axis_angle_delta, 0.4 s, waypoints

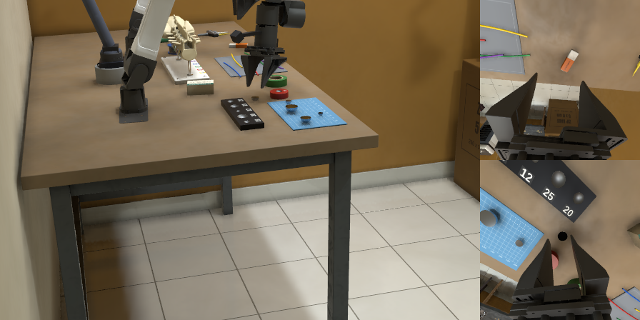R 369 -298 49, -12 -17 -98, -83 55 1, 36. L 396 295 117, 2 1 -100, -3 100 1, 75. Camera 125 -2072 548, 10 92 -37, 99 -12 -3

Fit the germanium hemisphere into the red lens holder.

right position: 0.1 0.1 -0.4; rotation: -0.66 0.37 0.66 5.2
